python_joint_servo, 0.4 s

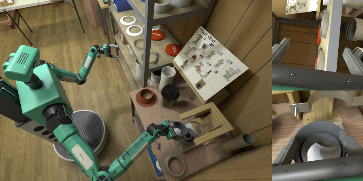R joints 28 71 -18 94 42 -49 30, 686 -643 902, 83 -27 -49, -25 -96 11, 87. L joints 30 9 -1 115 55 -61 -116, 672 143 996, 73 -68 -1, 3 4 -100, 110. Torso joints 485. Base. Camera 296 -746 1813, 29 47 -83, 84 -55 -1
right.servo_j([0.482, 1.246, -0.308, 1.641, 0.724, -0.851, 0.515])
right.gripper.move(0.087)
left.servo_j([0.521, 0.158, -0.015, 2.000, 0.965, -1.071, -2.026])
left.gripper.move(0.110)
torso.move(0.485)
base.move(0.000, 0.000, 0.000)

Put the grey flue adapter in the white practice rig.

right.servo_j([0.754, 1.067, -0.388, 1.253, 0.920, -0.802, 0.147])
right.gripper.move(0.094)
left.servo_j([0.521, 0.158, -0.014, 2.002, 0.966, -1.071, -2.026])
